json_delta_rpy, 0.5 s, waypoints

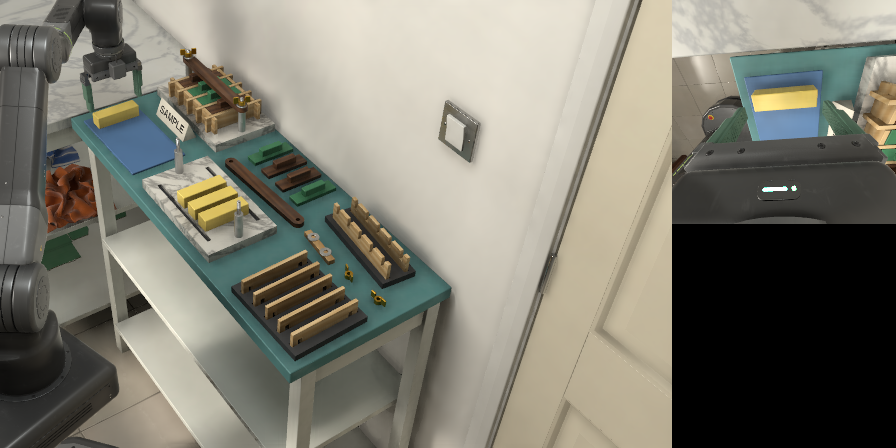R 646 380 69, 0 0 -100, 96 -27 0, 110. Base. Camera -471 -981 1234, 63 40 -66, 59 -80 7

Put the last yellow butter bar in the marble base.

{"arm": {"position": {"x": 1.5, "y": 3.4, "z": -0.3}, "rotation": {"roll": 0.2, "pitch": -0.1, "yaw": 0.0}}, "base": {"forward": 0.1, "left": 0.1, "turn_left": 0.0}}
